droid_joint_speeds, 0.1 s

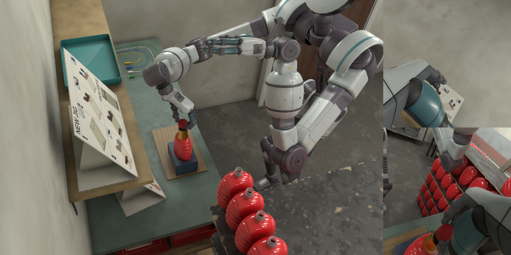R joints 85 22 -51 75 96 -101 -69, 736 -26 1087, 1 0 -100, -50 87 0, 34, tips 22 29 153, 34 83 155, 9 84 154. L joints 69 14 -19 138 12 -85 93, 634 24 1492, 61 -78 -14, -77 -54 -35, 119, tips 21 14 152, 30 -130 154, 6 -130 154. Torso joints 515. Base. Camera 1239 910 2188, -34 -59 -73, -88 48 3

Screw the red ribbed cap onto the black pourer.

[-0.02, 0.00, 0.00, -0.01, -0.02, 0.01, -0.02, 0.84, 0.000, 0.000, 0.000, 0.000, 0.000, 0.000, 0.000, 0.000, 0.000, 0.00, 0.00, 0.00, 0.00, 0.00, 0.00, 0.00, 0.00, 0.000, 0.000, 0.000, 0.000, 0.000, 0.000, 0.000, 0.000, 0.000, 0.000, 0.000, 0.000, 0.00]
